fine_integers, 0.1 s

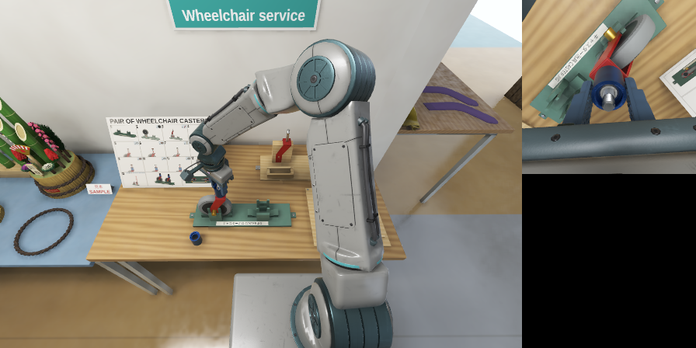R 439 290 182, 0 0 -100, 64 77 0, 36. Base. Head 0 51. Camera -1 150 800, 63 0 -78, 0 -100 0
43924,28976,18250,10677,29513,57,3610,0,0,0,2,8902

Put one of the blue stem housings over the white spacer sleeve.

43929,28890,18137,10678,29513,60,5111,8,0,-2,0,8902
